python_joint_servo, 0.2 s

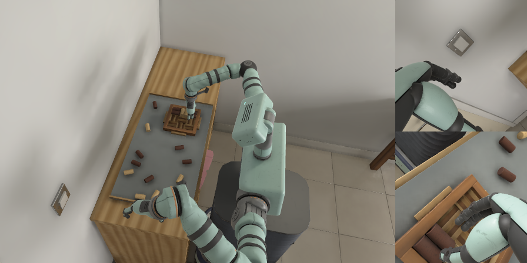R joints 28 92 -28 112 124 -88 -39, 388 -410 66, 2 -43 -90, -3 90 -43, 38, tips 12 14 105, 17 65 105, 3 65 106. L joints 29 125 18 103 147 -98 59, 403 353 455, 0 0 -100, -100 0 0, 81, tips 13 10 103, 18 -89 104, 3 -90 105. Torso joints 205. Base. Camera 242 696 1367, 6 -60 -80, -98 -18 7
right.servo_j([0.493, 1.601, -0.487, 1.954, 2.161, -1.533, -0.681])
right.gripper.move(0.038)
right.move_thumb(0.012, 0.014, 0.105)
right.move_index(0.017, 0.065, 0.105)
right.move_middle(0.003, 0.065, 0.106)
left.servo_j([0.508, 2.177, 0.321, 1.793, 2.562, -1.707, 1.026])
left.gripper.move(0.081)
left.move_thumb(0.013, 0.010, 0.103)
left.move_index(0.018, -0.089, 0.104)
left.move_middle(0.003, -0.090, 0.105)
torso.move(0.205)
base.move(0.000, 0.000, 0.000)

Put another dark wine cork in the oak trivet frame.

right.servo_j([0.619, 1.512, -0.531, 1.973, 2.198, -1.630, -0.618])
right.move_thumb(0.012, 0.013, 0.105)
right.move_index(0.017, 0.064, 0.105)
left.servo_j([0.504, 2.178, 0.322, 1.791, 2.562, -1.705, 1.024])
